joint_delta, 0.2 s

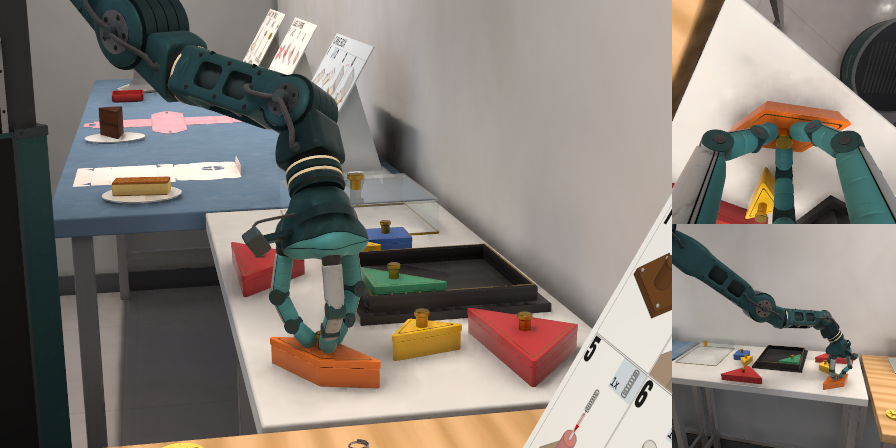R joints -6 42 37 -29 -49 -132, 648 17 46, 1 0 -100, -88 48 0, 15, tips 0 -16 152, 14 8 153, -14 8 152. Torso joints 811. Base. Camera 1475 -763 439, -70 68 -23, 70 71 -2

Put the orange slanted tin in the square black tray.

R500499505501497498492t500504500i496497500m504498500 B500500500
